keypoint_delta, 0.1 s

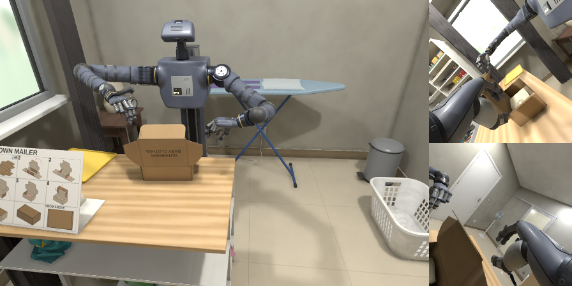R -371 444 1074, 39 77 -51, 49 -64 -59, 32, tips 15 23 125, 23 70 125, 6 70 125, -10 40 66, -22 39 59. L -21 550 1094, -53 85 0, 84 52 -18, 31, tips 15 -24 125, 23 -70 126, 6 -70 125, -10 -40 66, -22 -39 59. Base. Camera 745, -2 47 88, 100 3 0

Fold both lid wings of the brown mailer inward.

R488501495499505509509501507t500500500i500500500m500500500r500500500l500500500 L502498498505502493497499499t500500500i500500500m500500501r500500499l500500500 B500500500
